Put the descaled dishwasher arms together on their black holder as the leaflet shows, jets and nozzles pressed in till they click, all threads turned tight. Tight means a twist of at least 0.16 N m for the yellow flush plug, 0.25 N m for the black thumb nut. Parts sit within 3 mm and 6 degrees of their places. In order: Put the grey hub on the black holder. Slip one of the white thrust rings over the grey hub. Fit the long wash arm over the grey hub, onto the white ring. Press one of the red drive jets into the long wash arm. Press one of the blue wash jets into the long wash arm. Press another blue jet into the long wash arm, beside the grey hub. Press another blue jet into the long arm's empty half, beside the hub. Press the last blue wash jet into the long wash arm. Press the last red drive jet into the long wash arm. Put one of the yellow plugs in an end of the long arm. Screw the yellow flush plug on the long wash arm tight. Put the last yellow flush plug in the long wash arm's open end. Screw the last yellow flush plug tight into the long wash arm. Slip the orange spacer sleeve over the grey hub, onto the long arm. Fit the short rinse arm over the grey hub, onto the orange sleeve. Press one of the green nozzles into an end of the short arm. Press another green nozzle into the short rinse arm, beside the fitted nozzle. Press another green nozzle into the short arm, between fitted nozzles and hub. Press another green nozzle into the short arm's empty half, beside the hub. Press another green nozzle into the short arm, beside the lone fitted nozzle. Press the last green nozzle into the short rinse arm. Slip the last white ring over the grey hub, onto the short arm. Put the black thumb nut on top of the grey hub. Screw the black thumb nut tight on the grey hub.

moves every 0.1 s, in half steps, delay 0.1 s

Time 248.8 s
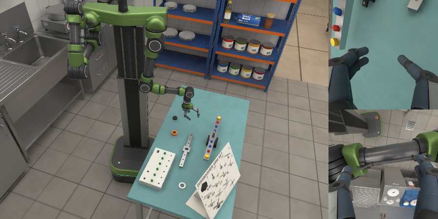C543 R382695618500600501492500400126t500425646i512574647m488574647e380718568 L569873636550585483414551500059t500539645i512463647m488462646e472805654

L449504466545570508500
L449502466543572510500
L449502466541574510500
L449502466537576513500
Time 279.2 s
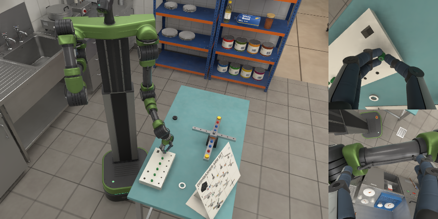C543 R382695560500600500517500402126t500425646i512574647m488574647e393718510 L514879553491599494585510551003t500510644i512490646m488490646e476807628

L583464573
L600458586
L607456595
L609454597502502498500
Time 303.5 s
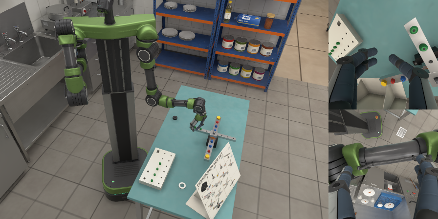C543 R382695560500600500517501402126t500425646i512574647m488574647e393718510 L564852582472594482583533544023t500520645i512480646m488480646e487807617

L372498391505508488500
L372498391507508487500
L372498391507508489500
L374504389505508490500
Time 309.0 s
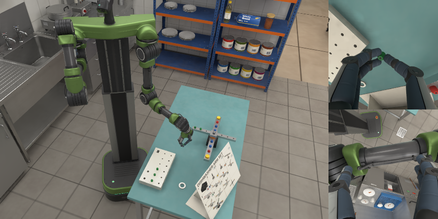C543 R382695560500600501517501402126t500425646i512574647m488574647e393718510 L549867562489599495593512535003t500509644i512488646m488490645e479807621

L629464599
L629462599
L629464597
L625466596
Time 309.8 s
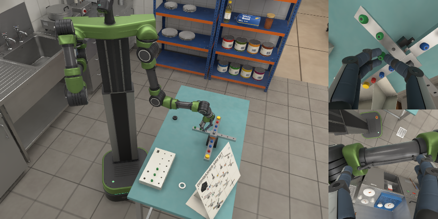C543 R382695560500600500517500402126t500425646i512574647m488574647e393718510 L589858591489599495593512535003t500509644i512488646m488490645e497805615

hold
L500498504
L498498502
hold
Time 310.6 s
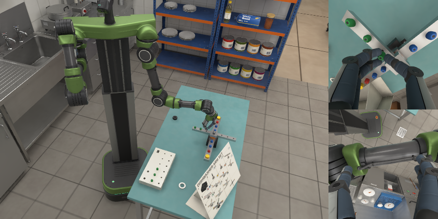C543 R382695560500600500517501402126t500425646i512574647m488574647e393718510 L593858594489599496593512535003t500510644i512488646m488491645e499805615

L498512498495500516500
L498512500
L496514502498500500500
L494512503497500494500
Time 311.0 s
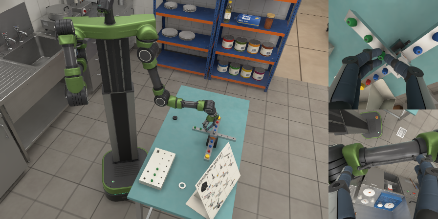C543 R382695560500600500517501402126t500425646i512574647m488574647e393718510 L593861594481598494592520534003t500510644i512488646m488491645e504803614

L492512503497498490500
L492512503497498490500i500516492m500510496
L494516503
L496518502
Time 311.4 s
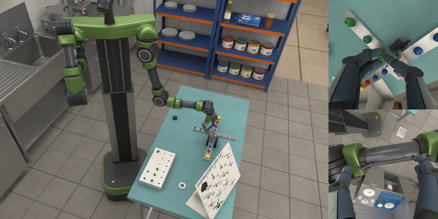C543 R382695560500600500517500402126t500425646i512574647m488574647e393718510 L592862594485599492592516535003t500509644i512489646m488491645e501804615

L498518502
L498520502
L498522502
L496524502
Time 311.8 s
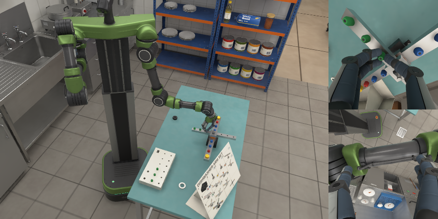C543 R382695560500600500517500402126t500425646i512574647m488574647e393718510 L592864594486599492592516535003t500509644i512489645m488491645e501804615

L496526502
L500500502t500485492i500513495m500511495
L498498500
hold
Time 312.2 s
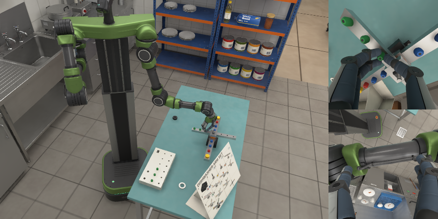C543 R381695560500600500517500402126t500425646i512574647m488574647e393718510 L592864594486599492592516535002t500509643i512488645m488490645e501804615

hold
hold
hold
L494498503500500502500
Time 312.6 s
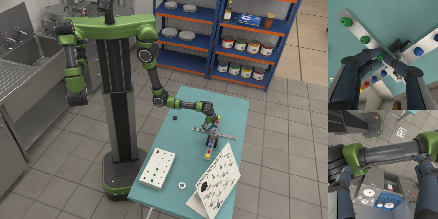C543 R382695560500600500517501402126t500425646i512574647m488574647e393718510 L593864594486599492592516535002t500509643i512488645m488490645e500804615

L496496500503502506500
L500492500503502508500
L502492500503502510500
L500492502t500490496i500510497m500507498
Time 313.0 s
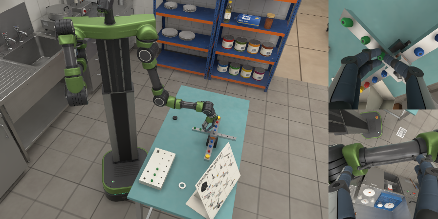C543 R382695560500600500517500402126t500425646i512574647m488574647e393718510 L593864594483598493592518534002t500509643i512488645m488490645e502804615

hold
hold
hold
hold
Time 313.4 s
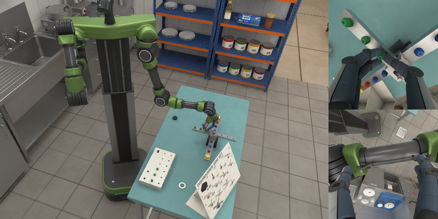C543 R382695560500600500517501402126t500425646i512574647m488574647e393718510 L593863594481598494592520534003t500509644i512488646m488490646e504803614

Lt500488494i500512495m500509496
Lt500494497i500506498m500504498
Lt500501500i500500501m500500501
Lt500502500i500498500m500498500
Lt500503500i500497500m500497500
Lt500503500i500496500m500496500
Lt500503500i500497500m500496500
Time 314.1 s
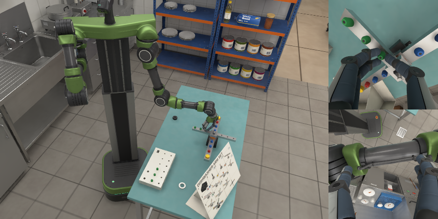C543 R382695560500600500517500402126t500425646i512574647m488574647e393718510 L593863594481598494592520534008t500512644i512486647m488489646e504803614

Lm500497500
Li500500499m500498500
Lt500502501m500498500
L498496500t500503501
Lt500498501i500504500m500504500
Lt500497501i500503501m500504501
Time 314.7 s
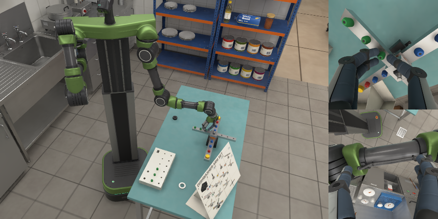C543 R382695560500600500517500402126t500425646i512574647m488574647e393718510 L593863594481598494592520534015t500516645i512483646m488484646e504803614

Li500503501
L498496502t500495500i500499500m500505500
Lt500495500m500506500
Lt500495500m500506500
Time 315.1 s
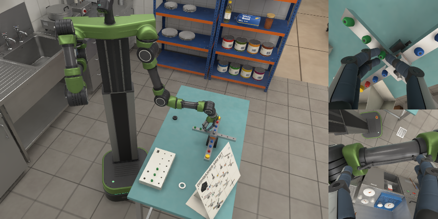C543 R382695560500600500517501402126t500425646i512574647m488574647e393718510 L593863594481598494592520534008t500512646i512486647m488488647e504803614

Lt500496498i500504499m500503498
Lt500490494i500510497m500508495
Lt500484491i500515495m500513493
Lt500486492i500512495m500511495
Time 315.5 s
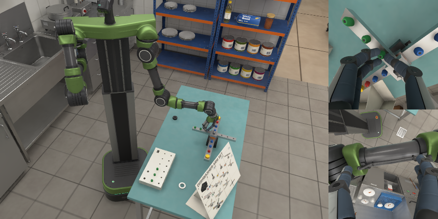C543 R382695560500600500517501402126t500425646i512574647m488574647e393718510 L593863594481598494592520534003t500509645i512486646m488491646e504803614

Lt500490495i500511496m500504499
Lt500495498m500500501
Li500511496
Li500512495
Lt500493497m500501500
Lt500492497i500513494
L496500502i500514494m500502500
L492502503497500494500t500491496i500515493
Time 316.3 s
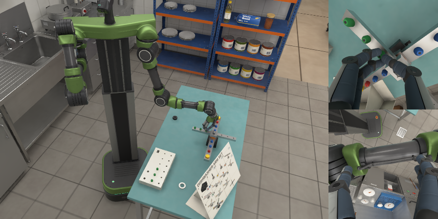C543 R382695560500600500517500402126t500425646i512574647m488574647e393718510 L593862594481598494592520534000t500505643i512488646m488497644e504803614

L490502503497498488500t500490495i500516492m500503499
L490506503
L492510503t500488495i500518492m500504499
L494514503
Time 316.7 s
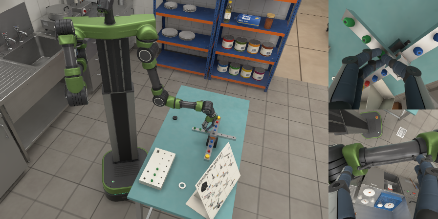C543 R382695560500600500517500402126t500425646i512574647m488574647e393718510 L592863594485599493592516535000t500505643i512488646m488497644e501804615

L496516502
L496520502i500519490m500505498
L498522502
L498526500
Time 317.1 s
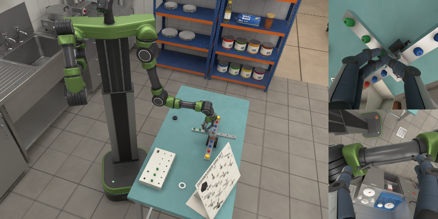C543 R381695560500600500517500402126t500425646i512574647m488574647e393718510 L592864594486599492592516535000t500504643i512488646m488497644e500804615

L498530500t500487493i500516494m500509496
L500500500
hold
L500500500500500500500
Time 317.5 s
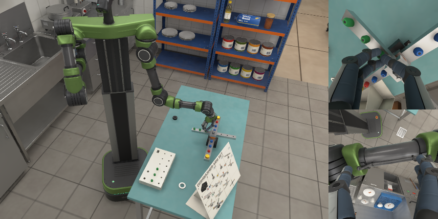C543 R381695560500600500517500402126t500425646i512574647m488574647e393718510 L592864594486599492592516535000t500503642i512488647m488497644e501804615

L498502502
hold
hold
L496500500500500502500
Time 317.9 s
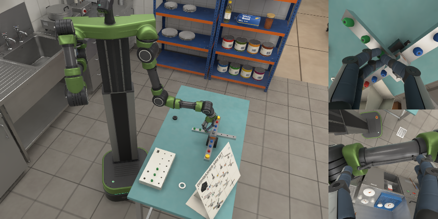C543 R382695560500600500517501402126t500425646i512574647m488574647e393718510 L592863594486599493592516535000t500503642i512488647m488497644e500804615

L498496500501500506500
L500494500503502508500
L502492500503502508500
Lt500492497i500511495m500505498
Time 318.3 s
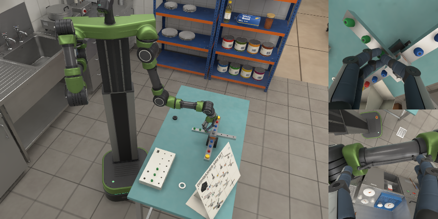C543 R382695560500600500517500402126t500425646i512574647m488574647e393718510 L592863594483598493592518535000t500503642i512488647m488498644e502804615

L498494500500500504500t500492496i500512495
Lt500490495i500513494m500506497
Lt500488493i500515493m500508496
L496498502t500487493
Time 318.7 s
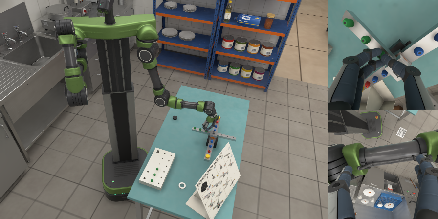C543 R382695560500600500517500402126t500425646i512574647m488574647e393718510 L593863594481598494592520534000t500504643i512488647m488498644e504803614

hold
Lt500493497i500508497m500504498
L496496502t500501500i500501500m500501500
Lt500502500i500498500m500498500
L496494502t500503500i500497500m500497500
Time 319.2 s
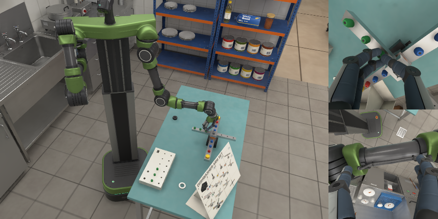C543 R382695560500600500517500402126t500425646i512574647m488574647e393718510 L593863594481598494592520535000t500504643i512488647m488498644e504803614

L496488502t500503500i500496500m500495500
L498476502t500509501i500492500m500487502
L490468495t500511502i500494500m500482503
L477464484t500510502i500497500m500485503
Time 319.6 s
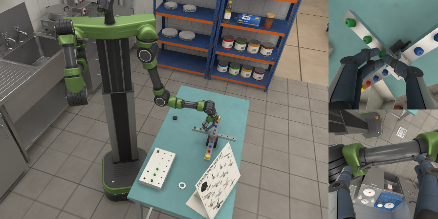C543 R382695560500600500517501402126t500425646i512574647m488574647e393718510 L592861594480598494592520535004t500510643i512483647m488493644e504803614

L451468462500500498500m500493501
L420472437m500499500
L394480415502500496500t500502500
L379488402
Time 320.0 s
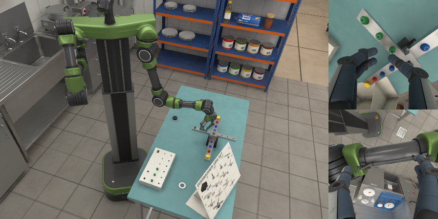C543 R382695560500600500517500402126t500425646i512574647m488574647e393718510 L587856589481598494592519535022t500519645i512480647m488480646e499805614

L373494399
L371498397500500498500
L371498397500500498500
L370498395500500496500
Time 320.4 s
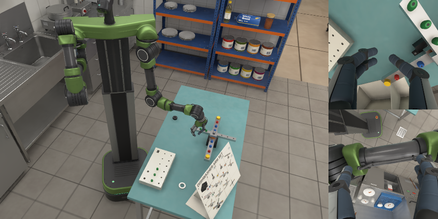C543 R382695560500600501517501402126t500425646i512574647m488574647e393718510 L567855573484599495592517535023t500520645i512480647m488481646e487807615

L368498395
L368500395500500498500
L368500395500500498500
L370500395500500498500
